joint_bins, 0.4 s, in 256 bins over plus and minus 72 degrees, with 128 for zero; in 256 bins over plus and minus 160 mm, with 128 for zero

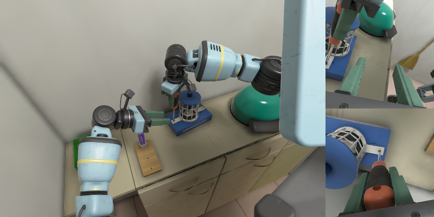R joints 117 -1 -87 49 -91 95 -149, 608 -11 192, 9 -3 -100, -32 95 -6, 31. L joints 87 34 -54 76 130 -80 -52, 535 92 218, -23 -90 -36, -96 15 24, 44. Torso joints 468. Base. Camera 168 308 690, 61 -36 -71, -56 -83 -6

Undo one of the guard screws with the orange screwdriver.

129 129 129 129 128 129 144 0 128 128 128 128 128 128 128 101 128 128 128 128
